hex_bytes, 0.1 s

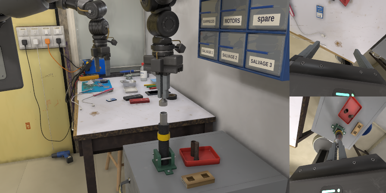R 51 214 721, 0 100 0, 84 0 -54, 7. L -213 222 1170, 0 100 0, 55 0 -83, 110. Base. Camera 460, -1 29 96, 100 3 0

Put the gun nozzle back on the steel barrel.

7EC808826800800800FFE800800800800800800000800800800
